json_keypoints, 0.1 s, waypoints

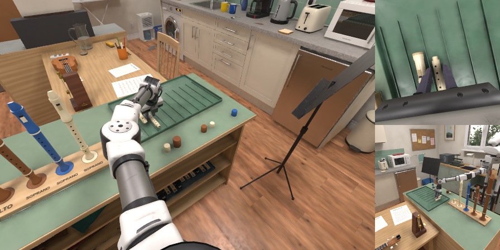R 966 230 29, 26 21 -94, 63 -78 0, 27. Base. Camera 253 4 644, 72 3 -69, 5 -100 0
{"arm": {"points": [935.1, 204.8, 142.2, 951.8, 248.4, 29.2, 981.1, 212.0, 29.1]}, "base": [0.0, 0.0, 0.000]}

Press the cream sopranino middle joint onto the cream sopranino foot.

{"arm": {"points": [934.9, 204.4, 139.6, 959.7, 237.8, 26.6, 972.4, 222.3, 26.6]}, "base": [-0.2, 0.3, 0.000]}
